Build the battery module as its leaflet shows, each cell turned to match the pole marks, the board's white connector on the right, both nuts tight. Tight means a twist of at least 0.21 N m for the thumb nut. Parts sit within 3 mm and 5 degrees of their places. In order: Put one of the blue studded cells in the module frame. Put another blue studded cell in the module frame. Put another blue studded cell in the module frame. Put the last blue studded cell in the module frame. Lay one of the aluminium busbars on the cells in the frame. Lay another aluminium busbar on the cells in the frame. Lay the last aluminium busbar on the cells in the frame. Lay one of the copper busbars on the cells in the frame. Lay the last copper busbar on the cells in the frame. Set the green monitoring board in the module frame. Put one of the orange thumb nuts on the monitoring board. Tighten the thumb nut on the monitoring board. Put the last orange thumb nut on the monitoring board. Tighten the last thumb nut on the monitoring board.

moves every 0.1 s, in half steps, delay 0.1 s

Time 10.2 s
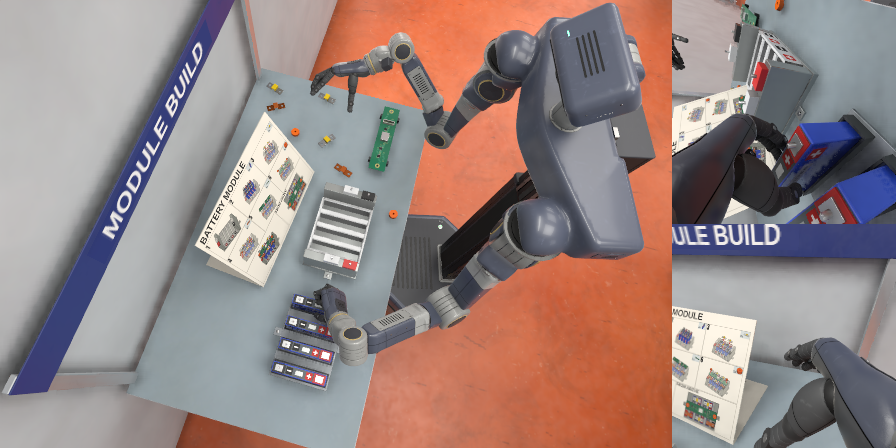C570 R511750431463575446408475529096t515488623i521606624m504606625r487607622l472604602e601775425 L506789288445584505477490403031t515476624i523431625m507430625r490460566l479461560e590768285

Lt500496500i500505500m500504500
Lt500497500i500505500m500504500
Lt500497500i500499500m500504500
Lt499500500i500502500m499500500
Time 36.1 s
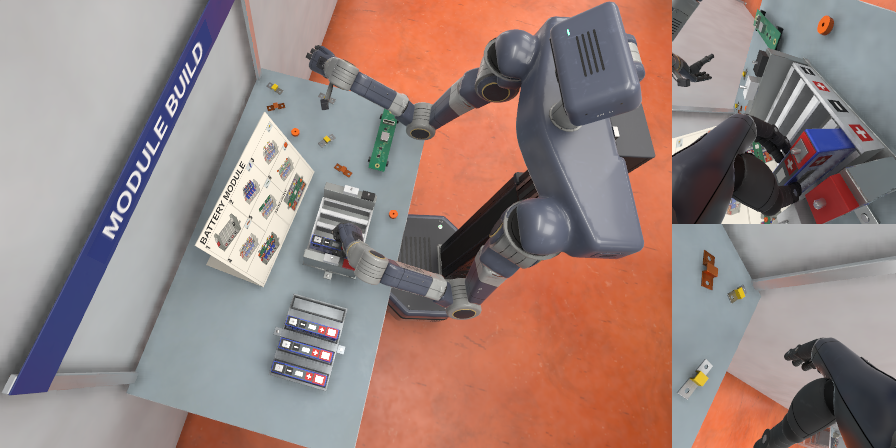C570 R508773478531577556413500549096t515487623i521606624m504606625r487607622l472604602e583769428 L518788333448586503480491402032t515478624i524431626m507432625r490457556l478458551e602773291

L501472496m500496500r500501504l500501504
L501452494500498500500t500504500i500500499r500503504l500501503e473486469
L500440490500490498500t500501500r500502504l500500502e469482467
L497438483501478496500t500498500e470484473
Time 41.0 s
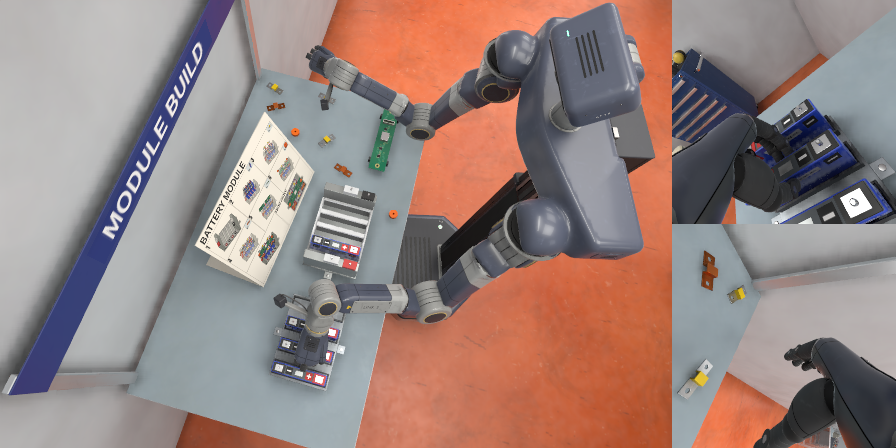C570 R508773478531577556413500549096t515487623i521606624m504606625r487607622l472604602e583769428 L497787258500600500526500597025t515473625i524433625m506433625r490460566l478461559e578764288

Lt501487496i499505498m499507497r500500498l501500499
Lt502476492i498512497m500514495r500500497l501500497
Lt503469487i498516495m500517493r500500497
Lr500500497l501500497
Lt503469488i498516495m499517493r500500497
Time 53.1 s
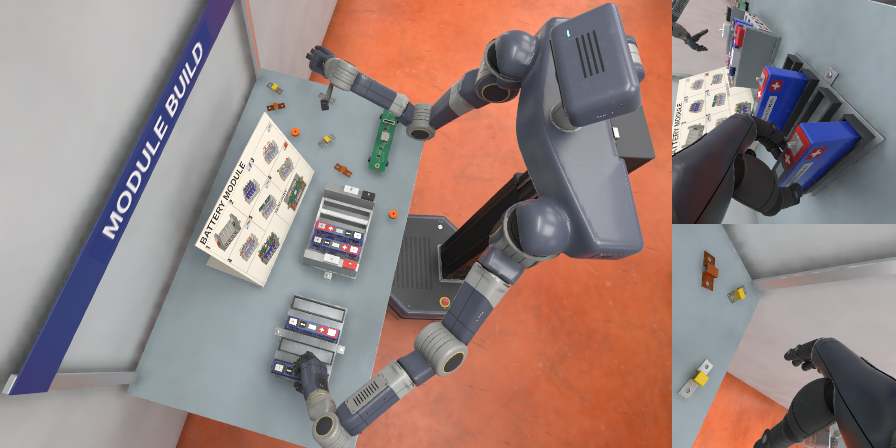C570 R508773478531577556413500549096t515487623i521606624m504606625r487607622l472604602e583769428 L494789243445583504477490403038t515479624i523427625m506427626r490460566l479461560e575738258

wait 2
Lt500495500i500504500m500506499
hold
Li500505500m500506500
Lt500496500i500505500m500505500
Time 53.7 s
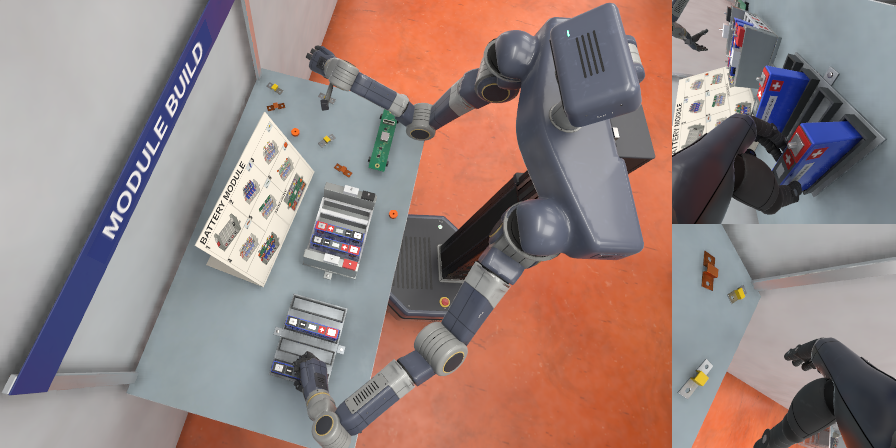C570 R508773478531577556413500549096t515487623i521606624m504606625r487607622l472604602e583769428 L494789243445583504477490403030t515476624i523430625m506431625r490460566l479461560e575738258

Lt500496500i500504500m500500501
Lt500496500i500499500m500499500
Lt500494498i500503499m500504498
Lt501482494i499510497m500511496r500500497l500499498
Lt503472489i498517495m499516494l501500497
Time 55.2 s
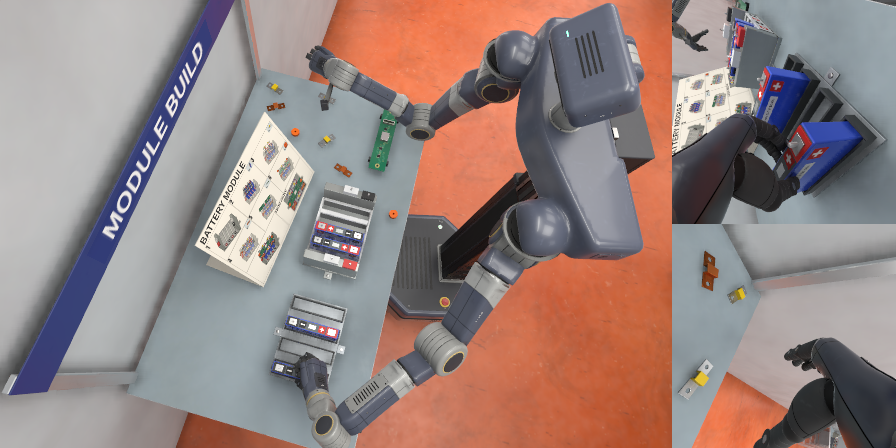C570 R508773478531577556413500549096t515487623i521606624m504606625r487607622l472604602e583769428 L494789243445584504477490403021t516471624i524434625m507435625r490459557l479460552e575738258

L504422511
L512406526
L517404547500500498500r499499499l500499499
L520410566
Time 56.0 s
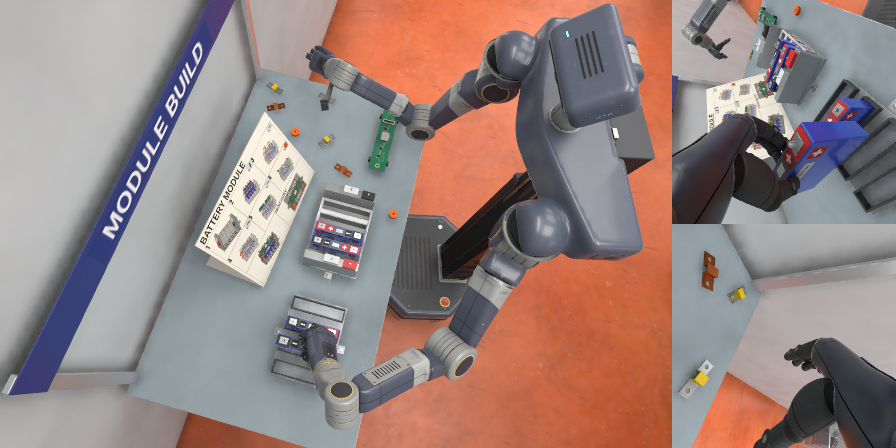C570 R508773478531577556413500549096t515487623i521606624m504606625r487607622l472604602e583769428 L498757262447585503478489403021t516471624i524434625m507435625r490458556l478458551e581741256

L532466613501500496500e510512504
L532478615e502518514
L531484619500502498500e494524523
L533486621500500498500e488520524
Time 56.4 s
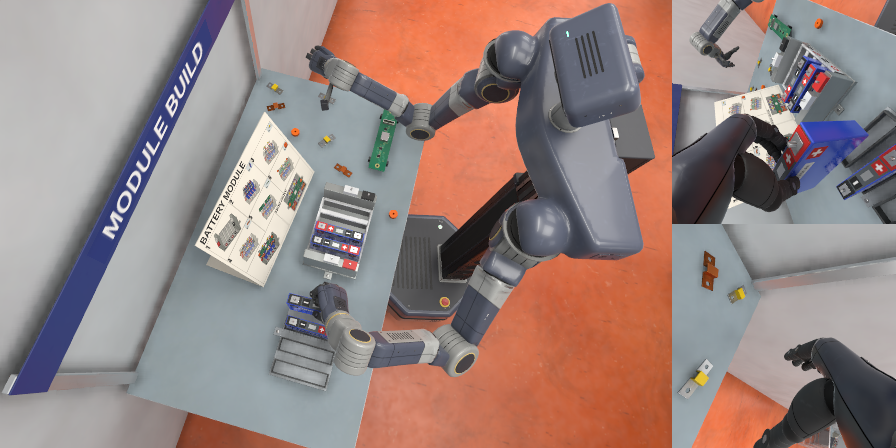C570 R508772478531577556413500549096t515487623i521606624m504606625r487607622l472604602e583769428 L505750286449586502478489403021t516471624i524434625m507435625r490458556l478458551e583745258

L533486621500500498500e482516523
L533486619501500496500e474510524
L533488617e467506525
L533490617500500498500e463502528
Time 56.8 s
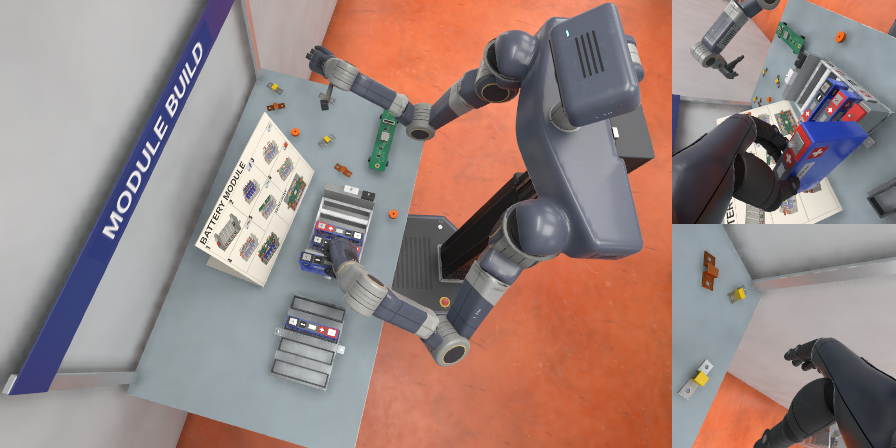C570 R508773478531577556413500549096t515487623i521606624m504606625r487607622l472604602e583769428 L512748315451587502478490403021t516471624i524434625m507435625r490458556l478458551e578749265

L533494617498500498500e458500532
L533498617500500498500e455498537
L531510606500502498500e463502539
L528524590500502498500e478510537
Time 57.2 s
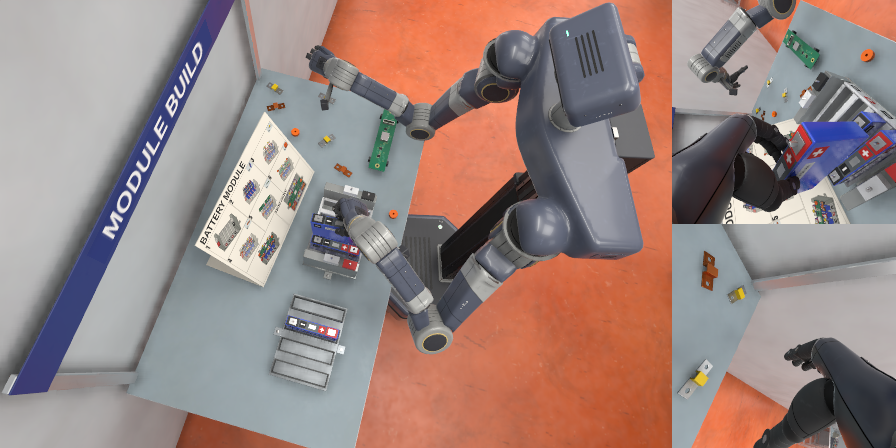C570 R508773478531577556413500549096t515487623i521606624m504606625r487607622l472604602e583769428 L519749341453588501477489403021t516471624i524434625m507435625r490458556l478458551e569750273

L520542564500500498500e501524531
L512558536e525542531
L508566515e543548523
L506564503e546540514
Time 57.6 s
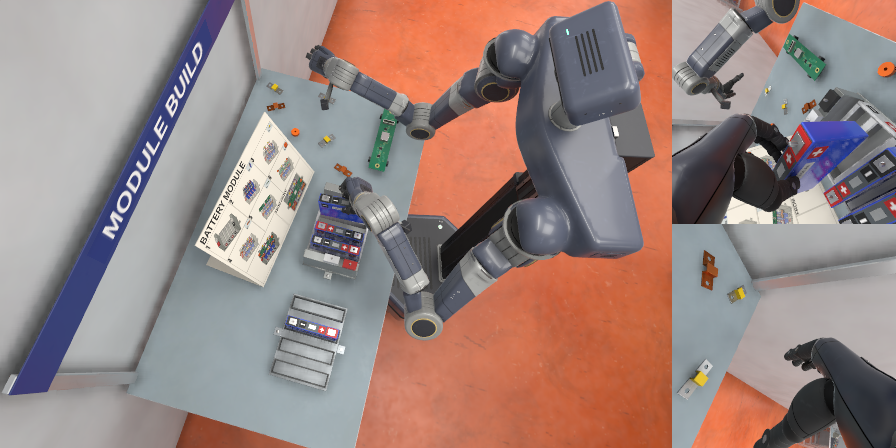C570 R508773478531577556413500549096t515487623i521606624m504606625r487607622l472604602e583769428 L522760353454589501477489403021t516471624i524434625m507435625r490458556l478458551e574758280

L504550499e539528506
L504532499e526516504
L504516499e512508502
hold
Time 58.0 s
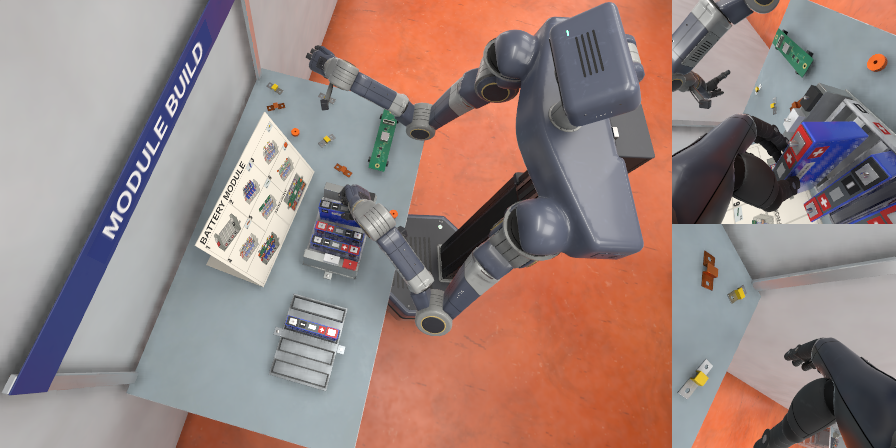C570 R508773478531577556413500549096t515487623i521606624m504606625r487607622l472604602e583769428 L522771354454589501477490403021t516471624i524434625m507435625r490458556l478458551e580762281

hold
hold
hold
hold
L504494499
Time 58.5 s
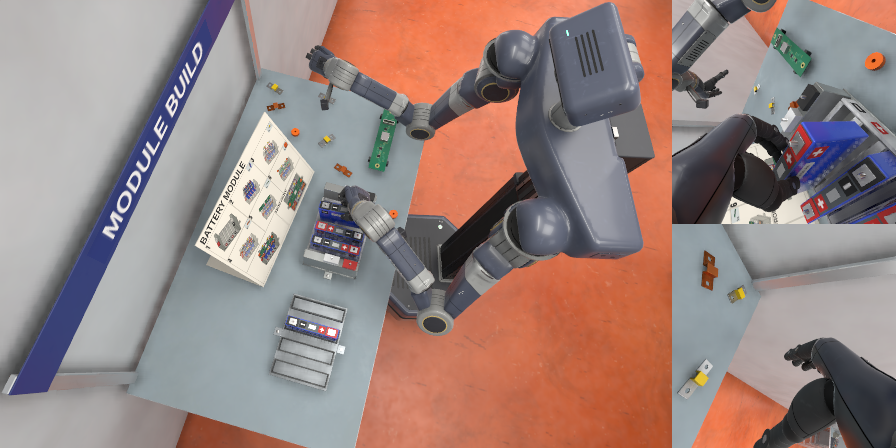C570 R508773478531577556413500549096t515487623i521606624m504606625r487607622l472604602e583769428 L522772354454589501477490403021t516471624i524434625m507435625r490458556l478458551e581762281

hold
hold
L504496499
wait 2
L504498501
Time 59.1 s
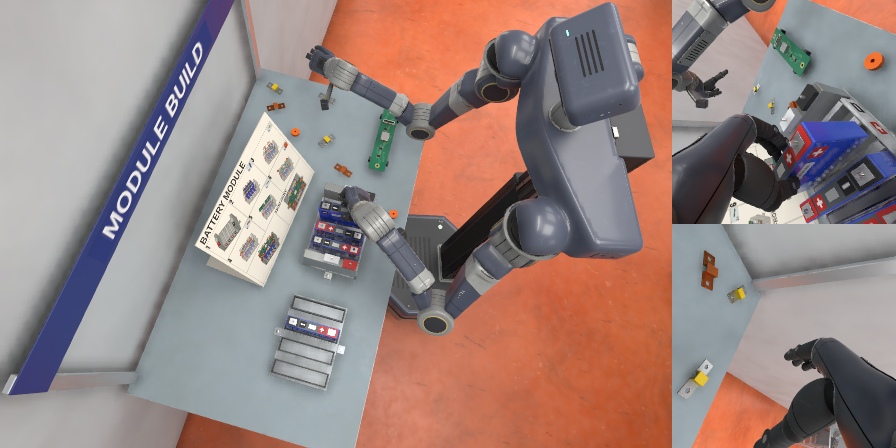C570 R508773478531577556413500549096t515487623i521606624m504606625r487607622l472604602e583769428 L522772353454589501477490403021t516471624i524434625m507435625r490458556l478458551e581763281

L504502501500502500500
L502506502
L500510502
L498512502
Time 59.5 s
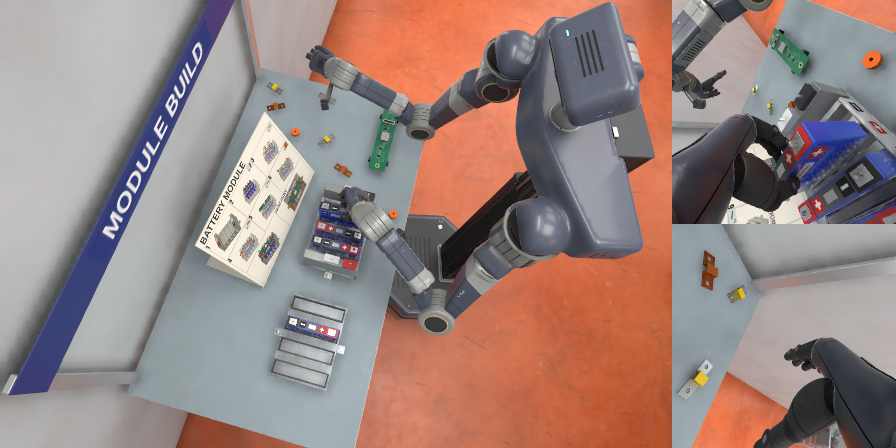C570 R508773478531577556413500549096t515487623i521606624m504606625r487607622l472604602e583769428 L522774354454589502476490403021t516471624i524434625m507435625r490458556l478458551e582763281

L496510501
L498510502
L500512502
L502514498502500502500
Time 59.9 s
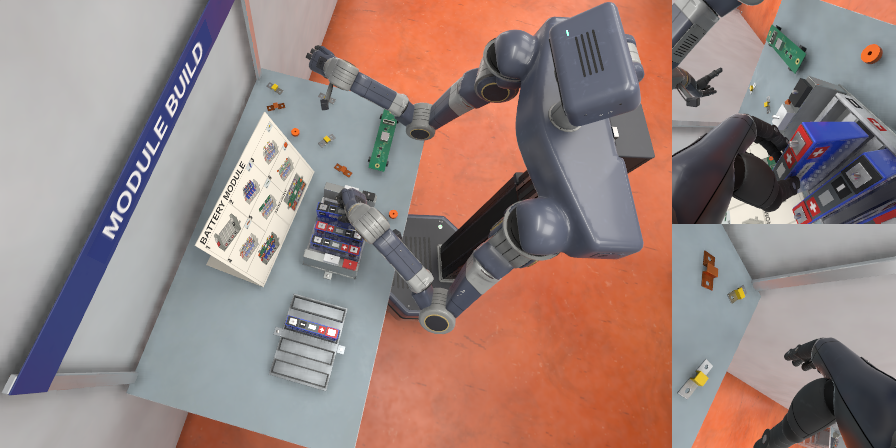C570 R508773478531577556413500549096t515487623i521606624m504606625r487607622l472604602e583769428 L521778354454589502476490403021t516471624i524434625m507435625r490458556l478458551e583764282

L507516497503502507500
L511520496505502509500
L515524494504500511500
L515522494505500509500
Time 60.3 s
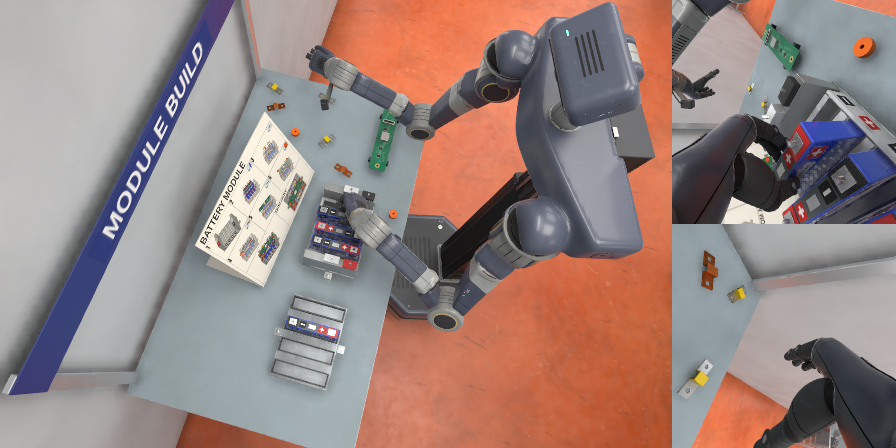C570 R508773478531577556413500549096t515487623i521606624m504606625r487607622l472604602e583769428 L521783354450586504476491403021t516471624i524434625m507435625r490458556l478458551e590767284

L512516498503500507500
L508510499
L504504499
hold
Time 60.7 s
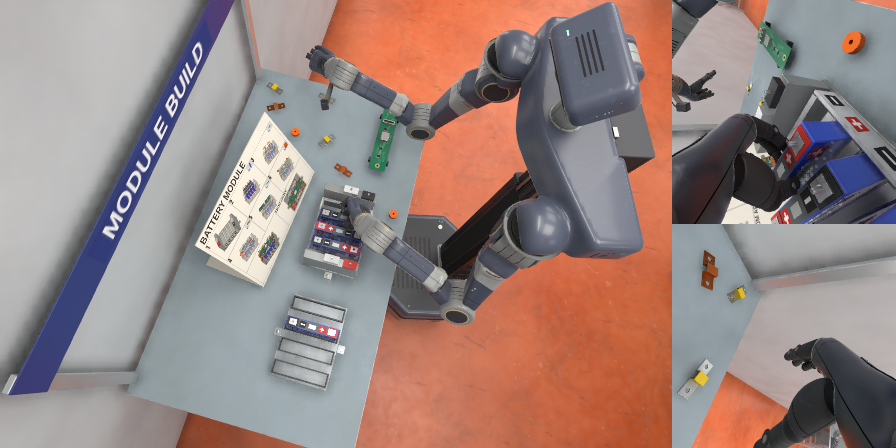C570 R508773478531577556413500549096t515487623i521606624m504606625r487607622l472604602e583769428 L523787353446584506476491403021t516471624i524434625m507435625r490458556l478458551e599771288

L504498499
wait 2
L504502503t501484495i498509497m499508497
L503502505t501500500i500501500m500501500
Lt500501500i500498500m500498500
Lt500501500i501497500m500497500
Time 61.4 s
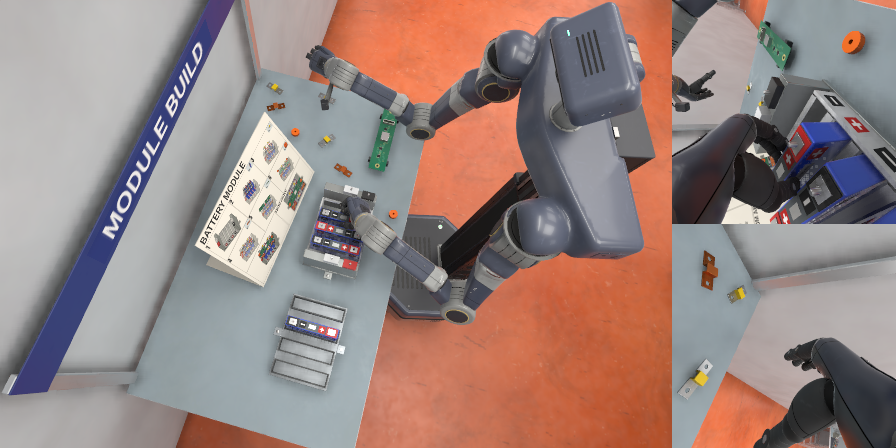C570 R508773478531577556413500549096t515487623i521606624m504606625r487607622l472604602e583769428 L523787354446584506476491403024t516473624i524434625m507434625r490458556l478458551e599771289

Lt500501500i500497500m500497500
Li500499500
L502498498t501505500i500497500m500496500r500500501l500500501
L502492498t500506500i500497500m500496500r500500503l500502503
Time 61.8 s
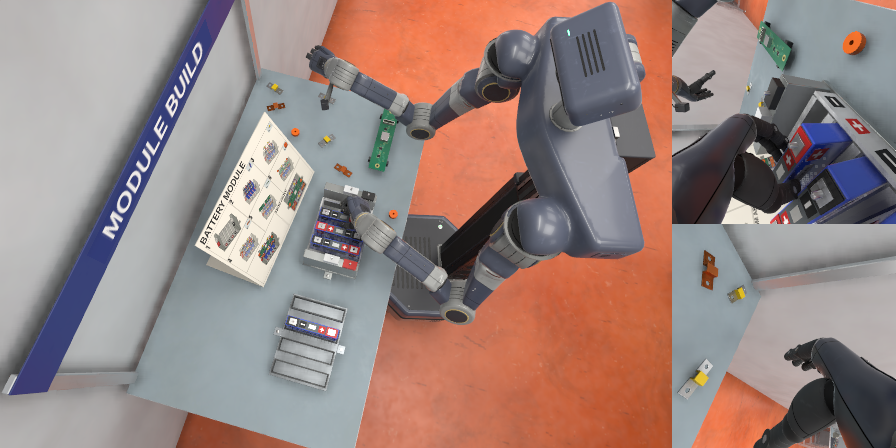C570 R508773478531577556413500549096t515487623i521606624m504606625r487607622l472604602e583769428 L523787354446584506476491403028t515474624i524431625m507431625r490458556l478458551e599771289

L500482498t500506500i500497500r500501503l501502505
L501464496t500505500r500502506l501501503
L500450490500500498500t500504500r500500504l501502503
L495446471499500494500r500500503l501502503
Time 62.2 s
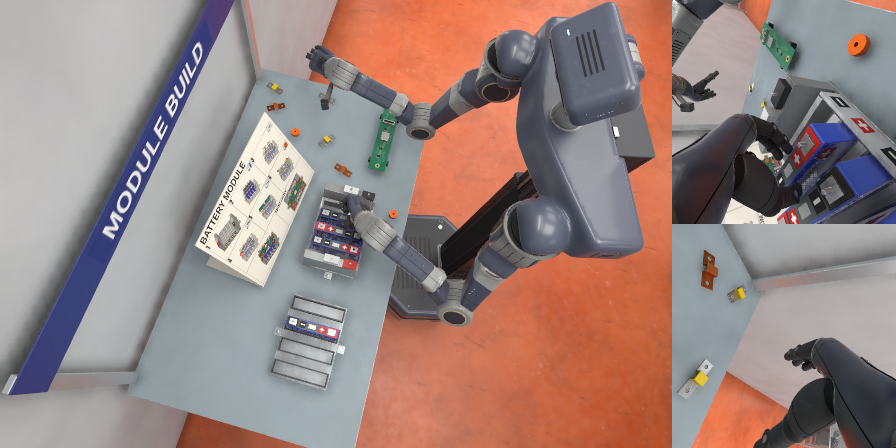C570 R508773478531577556413500549096t515487623i521606624m504606625r487607622l472604602e583769428 L523783354446584506476491403037t515480624i524428625m507427625r490459560l478460555e596770287

L486448449500500490500t500499500r500500502
L478460421499500484500t500498500r500500502l500500502e461462451
L474472402499500480500r500500502e468458448
L471478392497500479500r500500502e472458451
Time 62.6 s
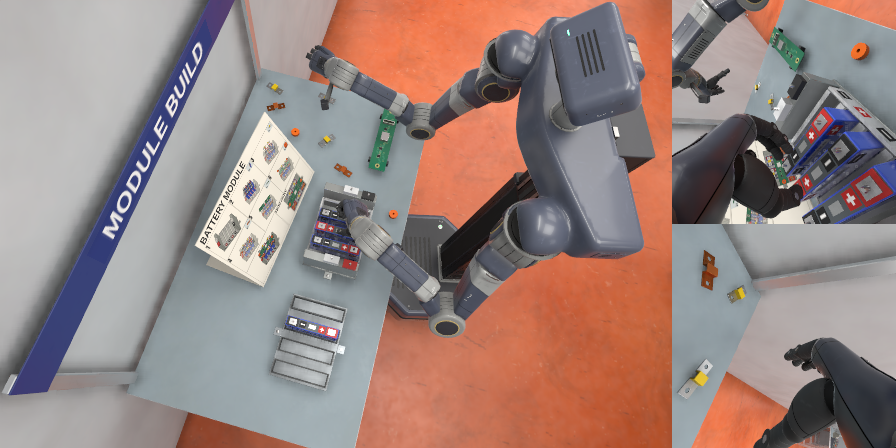C570 R508773478531577556413500549096t515487623i521606624m504606625r487607622l472604602e583769428 L520773343453588505476492403038t516481624i524428625m507427625r490459564l479462558e587764278

L470482388498500477500l500499501e471456455
L468488387498500477500e470454459
L468496387498500477500e472452463
L470506390496500477500e471452469
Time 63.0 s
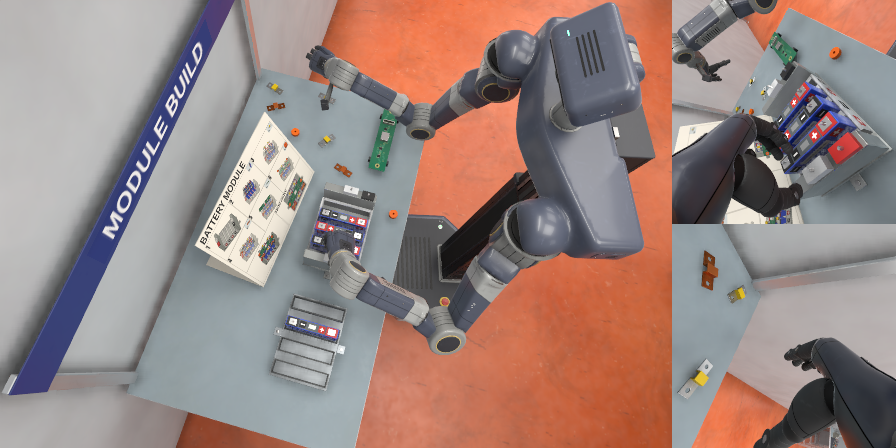C570 R508773478531577556413500549096t515487623i521606624m504606625r487607622l472604602e583769428 L513769318469595504474496403038t516480624i524428625m507427625r490459566l478461559e581754268

L470514390496500477500l501500500e468450472
L470518390498498477500
L469520392497498479500
L472520402497500481500
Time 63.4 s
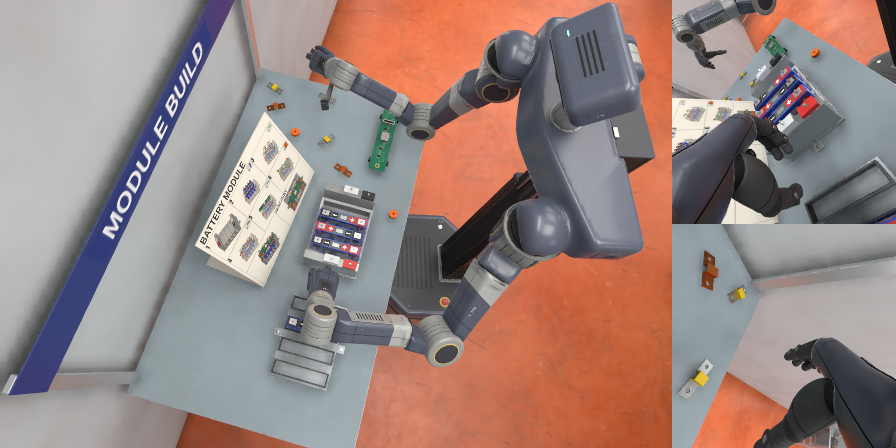C570 R508773478531577556413500549096t515487623i521606624m504606625r487607622l472604602e583769428 L507772293486599503474499403038t516480624i524428625m507427625r490459566l479461559e575744262

L477518417497500483500
L485514443496500489500
L493510466495500493500
L499506484
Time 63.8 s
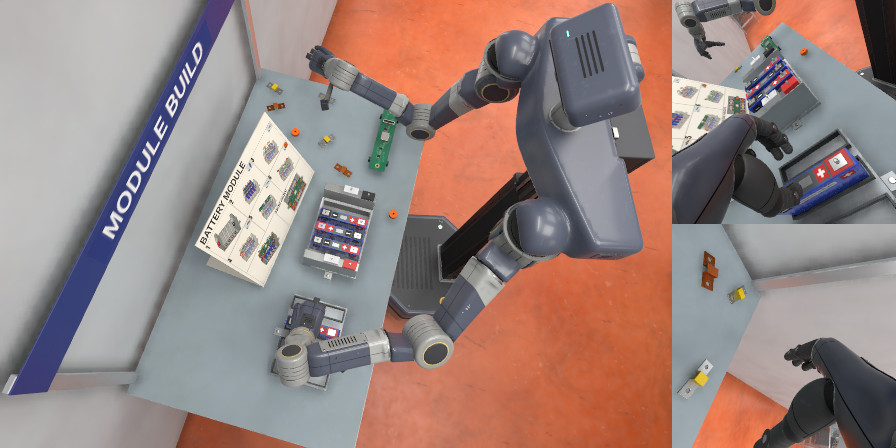C570 R508773478531577556413500549096t515487623i521606624m504606625r487607622l472604602e583769428 L501776275499600502474501403038t516480624i524428625m507427625r490459566l479461559e565733262

hold
hold
hold
hold
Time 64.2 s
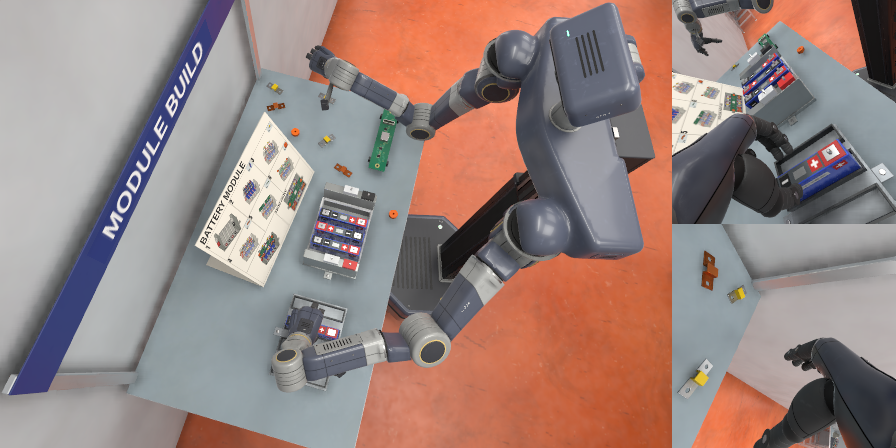C570 R508773478531577556413500549096t515487623i521606624m504606625r487607622l472604602e583769428 L501777273500600500474500403038t516480624i524428625m507427625r490459566l479461559e564731262

hold
L501500504
hold
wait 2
L504512503
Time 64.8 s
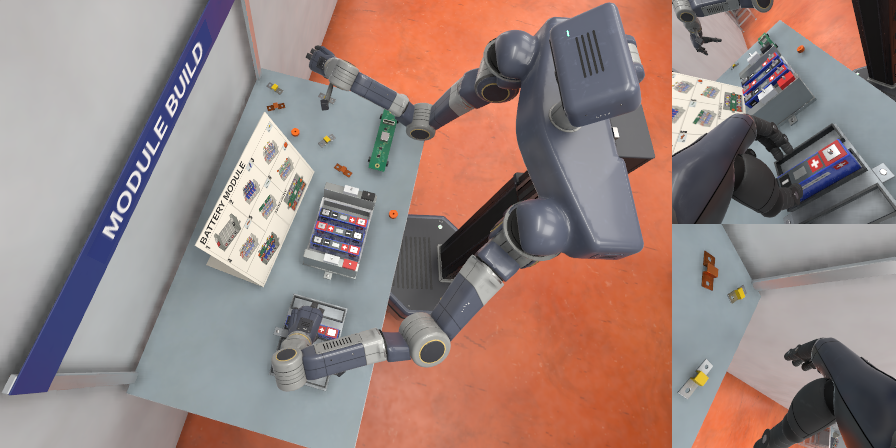C570 R508773478531577556413500549096t515487623i521606624m504606625r487607622l472604602e583769428 L501778273500600500474500403038t516480624i524428625m507427625r490459566l479461559e564731262

L504526503
L504534503
L502536500
L502528500
